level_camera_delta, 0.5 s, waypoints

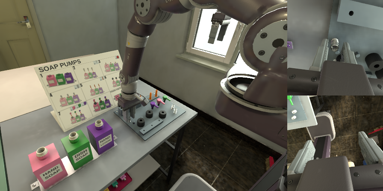R 380 157 783, 0 100 0, 73 0 68, 94. L -48 486 537, -1 100 0, 74 1 67, 30. Base. Camera 519, 3 55 83, 100 -5 0

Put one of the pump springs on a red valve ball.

R500500500500500500500 L500492500499500500483 B500500500
